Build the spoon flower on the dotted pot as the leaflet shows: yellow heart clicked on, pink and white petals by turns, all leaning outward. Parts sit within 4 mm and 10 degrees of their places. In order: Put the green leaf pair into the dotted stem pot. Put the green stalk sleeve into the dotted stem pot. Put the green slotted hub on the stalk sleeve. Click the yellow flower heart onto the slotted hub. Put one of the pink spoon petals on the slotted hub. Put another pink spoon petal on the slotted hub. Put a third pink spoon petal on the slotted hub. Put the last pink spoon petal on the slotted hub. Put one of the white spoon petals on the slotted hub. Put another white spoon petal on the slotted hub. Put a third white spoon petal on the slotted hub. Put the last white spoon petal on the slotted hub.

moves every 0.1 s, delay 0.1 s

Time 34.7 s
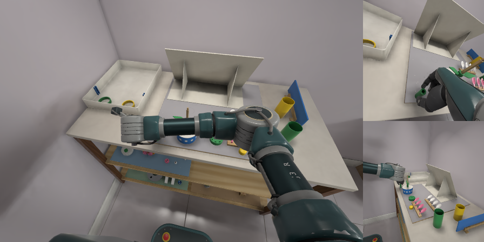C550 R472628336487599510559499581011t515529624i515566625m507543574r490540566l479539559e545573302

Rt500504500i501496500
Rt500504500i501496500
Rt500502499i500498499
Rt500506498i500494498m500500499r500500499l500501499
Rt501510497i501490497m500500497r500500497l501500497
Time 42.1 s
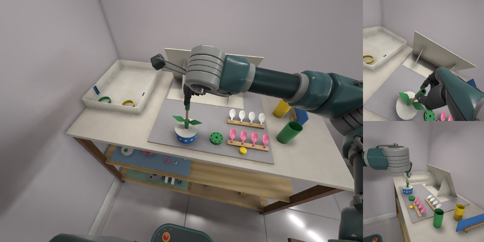C550 R505584342483598506524498597004t516534624i516561625m507545563r490543556l478542551e587546290

hold
hold
R499500499500500499500
hold
hold
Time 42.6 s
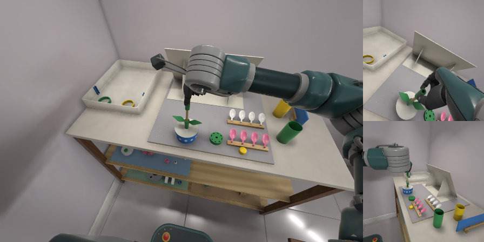C550 R506584342484598506524497597004t516534624i516561625m507545563r490543556l478542551e587545291

hold
R499500500
hold
R498501500
R497501499
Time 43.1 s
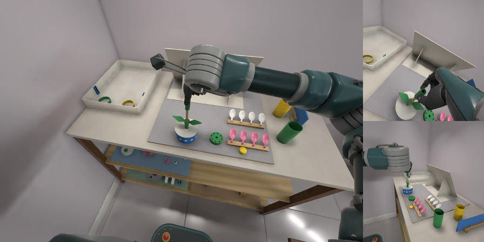C550 R506584342484599506524497597004t516534624i516561625m507545563r490543556l478542551e586545291

R497501498
R498501497
R499501497
R500501498t502510497
R501501499
